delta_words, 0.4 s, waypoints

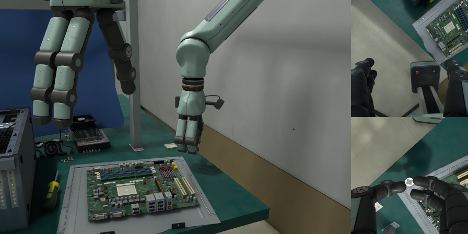R 48 365 898, 0 100 0, -34 0 -94, 10, tips 0 -19 158, 15 16 160, -15 12 159. L -112 105 467, 0 100 0, 36 0 93, 152, tips 0 92 177, 15 -91 178, -15 -91 178. Camera 409, 0 28 96, 100 0 0

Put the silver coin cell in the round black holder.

R left 70 up 6 near 21 cw 26 close 4t500501499i500497499m500500500 L right 0
